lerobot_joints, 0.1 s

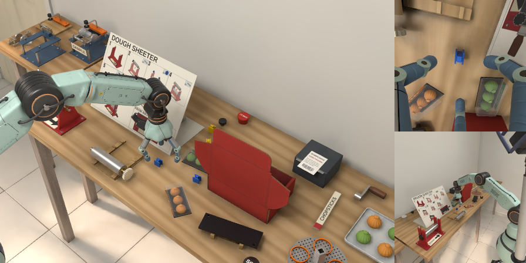R joints 14 50 61 2 62 0, 618 -155 920, 1 0 -100, 97 -26 0, 88, tips 0 -47 147, 41 23 146, -53 31 147. Torso joints 282. Base. Camera -99 -1036 2076, 52 51 -69, 70 -71 0
{"j1.pos": 13.9, "j2.pos": 49.9, "j3.pos": 60.6, "j4.pos": 2.3, "j5.pos": 61.9, "j6.pos": -0.1, "grip.pos": 62, "thumb_x.pos": 0.0, "thumb_y.pos": -46.8, "thumb_z.pos": 147.1, "index_x.pos": 40.7, "index_y.pos": 23.3, "index_z.pos": 146.4, "middle_x.pos": -53.5, "middle_y.pos": 30.8, "middle_z.pos": 146.7, "t1.pos": 281.8, "forward.pos": 0.0, "left.pos": 0.0, "turn_left.pos": 0.0}

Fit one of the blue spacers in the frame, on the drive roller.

{"j1.pos": 13.9, "j2.pos": 51.1, "j3.pos": 61.1, "j4.pos": 2.3, "j5.pos": 60.3, "j6.pos": -0.2, "grip.pos": 61, "thumb_x.pos": 0.0, "thumb_y.pos": -46.6, "thumb_z.pos": 147.1, "index_x.pos": 40.8, "index_y.pos": 23.3, "index_z.pos": 146.4, "middle_x.pos": -53.0, "middle_y.pos": 31.1, "middle_z.pos": 146.5, "t1.pos": 281.8, "forward.pos": 0.0, "left.pos": 0.0, "turn_left.pos": 0.0}
